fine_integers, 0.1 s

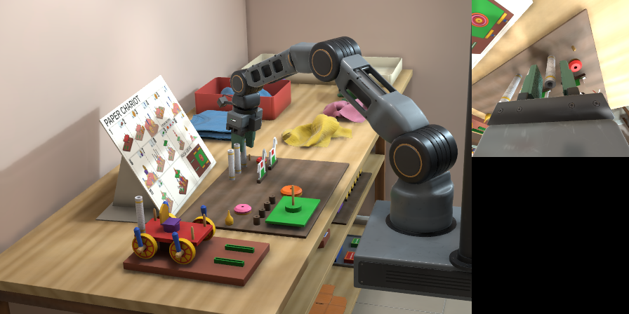R 586 -304 76, 14 -5 -99, -36 -93 0, 33. Base. Camera -94 1675 815, 31 -88 -35, -95 -32 -5
58578,-30389,7615,30550,-5738,2220,3334,0,0,0

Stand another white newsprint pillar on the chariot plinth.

58671,-30367,7569,30551,-5735,2226,1234,1,0,-5
